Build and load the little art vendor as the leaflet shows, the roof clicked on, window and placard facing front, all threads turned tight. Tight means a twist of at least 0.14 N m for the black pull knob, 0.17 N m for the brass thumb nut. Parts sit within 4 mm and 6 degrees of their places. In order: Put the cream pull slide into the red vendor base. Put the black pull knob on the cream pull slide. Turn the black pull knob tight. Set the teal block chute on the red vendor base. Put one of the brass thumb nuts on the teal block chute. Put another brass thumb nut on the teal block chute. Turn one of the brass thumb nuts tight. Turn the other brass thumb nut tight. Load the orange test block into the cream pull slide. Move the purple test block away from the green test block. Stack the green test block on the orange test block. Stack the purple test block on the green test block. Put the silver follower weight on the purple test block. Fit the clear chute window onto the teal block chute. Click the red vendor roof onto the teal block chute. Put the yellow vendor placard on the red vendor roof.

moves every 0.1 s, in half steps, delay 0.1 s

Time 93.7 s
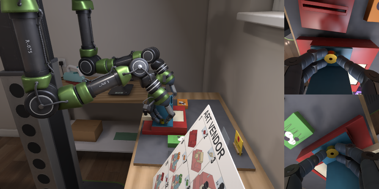C523 R516609432514597518420500560016t500482644i512515645m488515646e414570406 L523609475495597478598501480017t500518643i512484646m488484646e429570519

R502498500500400500500 L494500501500402500500i500498500
R504498500500396498500t500501501i500499501m500498500 L496498500500398498500t500504502i500500501
R504498500500424498500t500512496i500490497m500489496 L498498500500424498500t500493499i500506499m500507498
R502498498500464498500t500523490i500482493m500481492 L500498500500462498500t500482493i500515495m500516494
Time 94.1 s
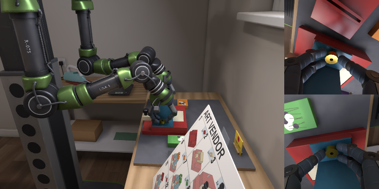C523 R517609432503598522401499516021t500480644i512517645m488517646e414570407 L523609475505597478596501527022t500521644i512482646m488482646e427570521

R498498500500524498500t500524488i500480491m500480491 L500498500500522500500t500473487i500521491m500522491
R494498499500572500500t500521490i500481492m500482493 L502498500500572500500t500478489i500518492m500519492
R492498499500604500500t500518492i500482493m500483494 L502498500500604500500t500481492i500517493m500517493
R494498499500608498500t500512495i500488496m500489496 L502496500500608498500t500487495i500512496m500512496
